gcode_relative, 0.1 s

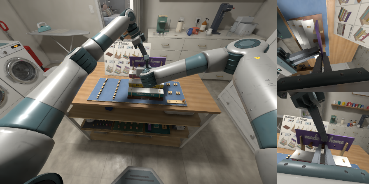R 741 -12 1041, 95 2 -31, 2 -100 0, 14. L 770 -13 1076, -1 -47 -88, 100 -1 0, 6. Base. Head 4 45. Camera 138 6 1391, 70 5 -71, 7 -100 0

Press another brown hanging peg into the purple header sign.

T1 G91 G1 X-0.6 Y0.1 Z-0.1 A0.0 B0.0 C0.0 S31.9
T2 G91 G1 X0.0 Y0.0 Z0.0 A0.0 B0.0 C0.0 S0.0
